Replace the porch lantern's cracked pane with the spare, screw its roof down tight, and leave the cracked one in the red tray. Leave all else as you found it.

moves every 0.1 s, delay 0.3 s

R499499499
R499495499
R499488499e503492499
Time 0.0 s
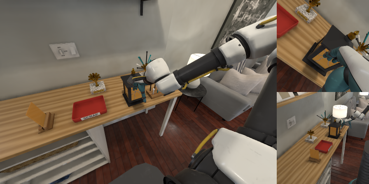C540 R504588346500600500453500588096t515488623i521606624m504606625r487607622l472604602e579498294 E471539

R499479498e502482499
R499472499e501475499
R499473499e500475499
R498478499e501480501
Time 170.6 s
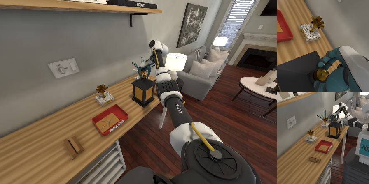C539 R514590412500600500402500521033t515523624i524570625m506571625r490540566l478539559e536568335 E463538

Rt500504500i500497500m500496500
Rt500505499i500497499m500498499
Rt501513497i499494498m500495498r500500498l501501498
R500499498500501500500t502520494i499491497m500492497r500500497
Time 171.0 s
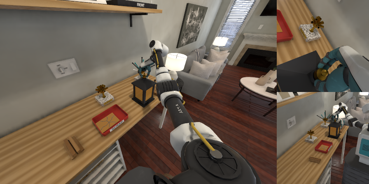C539 R514590412500600500402500522025t515526624i524566626m506567625r490540566l478539559e536568335 E463538

R500498498500511500500t502519494l501501497
R500498498500523500500t502519494i498490497m499491497r500500497
R499498497500531500500r500500497l501500498
R499498497500538500500l500500498
R499498498500547500500r500500497l500500498
R499498498500553500500
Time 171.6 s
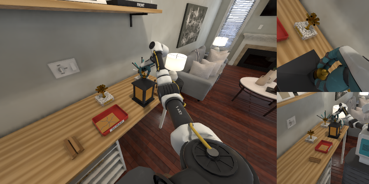C539 R514590412500600500409500541022t515528624i524565625m506565625r490540562l479540556e541578333 E463538

R499498498500555500500r500501497l500501498
R500498498500556500500
R500498498500557500500
R500498498500556499500r500501499l500501498
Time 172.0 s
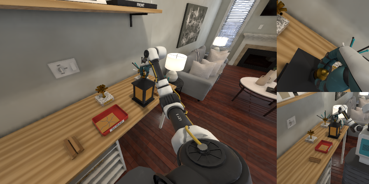C539 R514590412500600500445500583022t515528624i524565625m505565625r490540559l479540554e541587329 E463538

R500498498499556499500
R500498498499556499500
R500498498499554499500r499501499
R500498497500549499500
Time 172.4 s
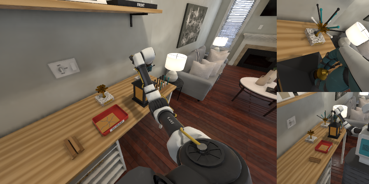C539 R514590412499600500528500596022t515528624i524565625m505565625r490541557l478541552e521590327 E463538

R501498497500540499500
R501498497500532500500
R500498498500529500500
R500498497500523500500
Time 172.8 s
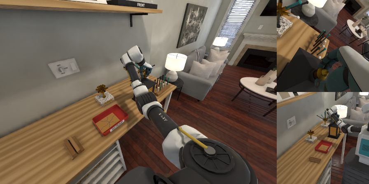C539 R515590412500600500580500560022t515528624i524565625m505565625r490542556l478542551e511581328 E463538

R500498497500513500500
hold
hold
hold
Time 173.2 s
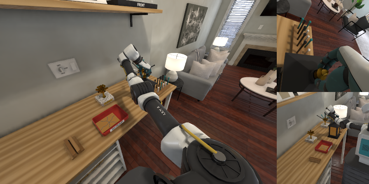C539 R515590412500600500597500523022t516528624i524565625m505565625r489542556l478542551e505566330 E463538

R500498497500498500500t500511497i499494498m500495498
R500498497500494500500t500501500i500499500m500499500
R500498497500484500500t500498500i500502500m500502500
R500498497500474500500t500496500i500504500m500504500
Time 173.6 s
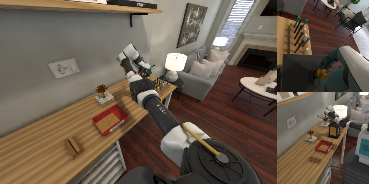C539 R515590412500600500598500520022t516528624i524565625m505565625r489542556l478542551e505564330 E463538

R500498497500469500500m500504500
R500498498500463500500
R500498499500454500500r500499502l500499501
R500498499500447500500t499499500i500501500r500499504l500499504
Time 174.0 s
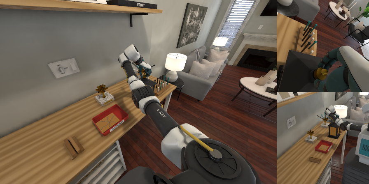C539 R514590412500600500590500544028t516525624i524568625m505568625r489542556l478542551e507573329 E463538

R501498498501445500500m501501500l501497504
R501498498501445501500r500499506l501499505
R500497498500445501500
R499497498500444500500r500500505l500500503
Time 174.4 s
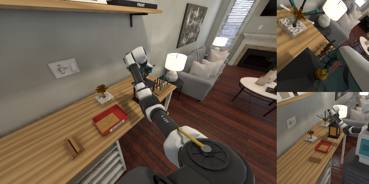C539 R515590412500600499545500589031t515524624i524570625m505570625r490541559l478541553e517588327 E463538

R499497498500445500500r500500502
R499498499500445501500r500500502l500500502
R500497499500445501500l501500501
R500497499500450502500l501500501
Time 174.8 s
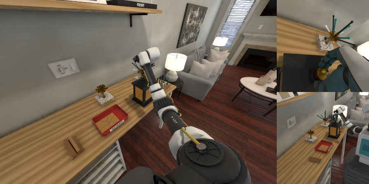C539 R514590412501600500462501592032t515523624i524570625m506571625r490540565l478539558e538590328 E463538

R500497499500458501500
R500498498500465501500
R499498497500471500500
R499497497500483500500
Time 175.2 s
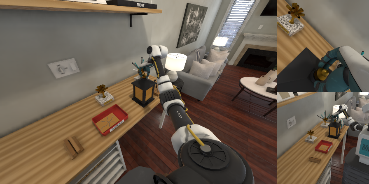C539 R514590412500600500415500552032t515523624i524570625m506571625r490540566l479539559e542581331 E463538

hold
hold
hold
Rt500504500i500496500m500495500
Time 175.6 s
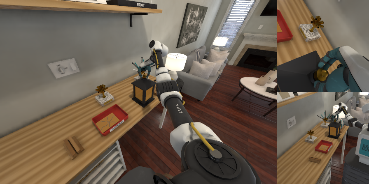C539 R514590412500600500402500522032t515523624i524570625m506571625r490540566l479539559e536569335 E463538

hold
Rt500504500i500496500m500495500
Rt500501500i500501500m500499500
Rt501507499i500498500m500497499r500500499l500500499
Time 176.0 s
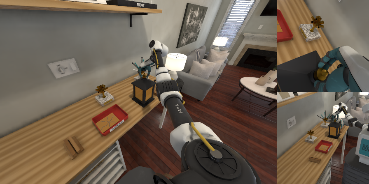C539 R514590412500600500402500522027t515526624i524567625m506567625r490540566l479539559e536568335 E463538

Rt501512497i499495499m500495498r500500497l500500497
R500499498500505500500t501514496i499494498m500494497l501500497
R500499498500517500500t501515496i499493498m499492497r500500497
R500498497500528500500t501513497i499494499r500500497l501501498
R500498497500534500500t501515496i499493499l501500498
R500498498500542500500t501513497i499494499m500493498r500500497l500500498
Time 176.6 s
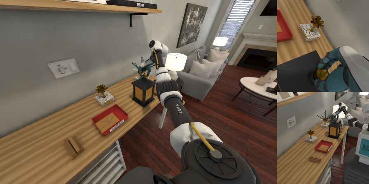C539 R514590412500600500404500527023t515528624i523565625m507565625r490540563l479539557e538572334 E463538

R499498498500550500500l500500498
R499499498500555500500t502514496r500501497l500500498
R499499498500556500500t502516495i499492497m500492497l500501498
R500499498500557500500t503518495m500491497r500501498
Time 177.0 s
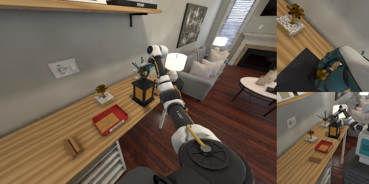C539 R514590412500600500423501564022t514528624i524565625m506565625r490540561l479540555e542583331 E463538

R500499498500557500500t503518494i499491497m500490496r500501498l500501499
R500498498500556499500l500501499
R500498498499556499500r500501499
R500498498499555499500
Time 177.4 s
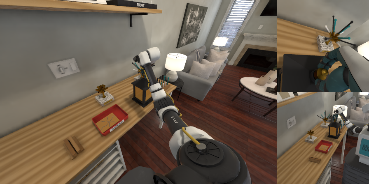C539 R514590412499600500500500600022t515529624i524565625m506565625r490541558l478541552e529592327 E463538

R500498498499554499500
R500498498500544499500t501516496i498492498m500492498r500501499
R500498498500535499500t501513497i498494499m500494498
R500498498500530500500
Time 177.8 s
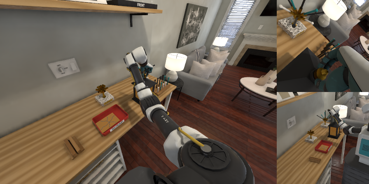C539 R515590412499600500562501578022t515528624i524565625m506565625r490542556l478541551e515586328 E463538

R500498498500527500500
R500498497500518500500
hold
hold
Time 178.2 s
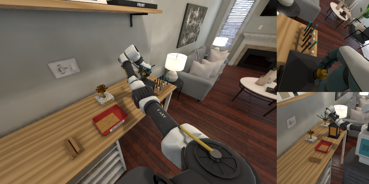C539 R515590412500600500595500530022t515528624i523565625m506565625r490543556l478541551e506567330 E463538

hold
R500498497500498500500t501507498i500497499m500497499
R500498497500495500500t500501500i500499500m500499500
R500498497501485500500t500498500i500502500m500502500
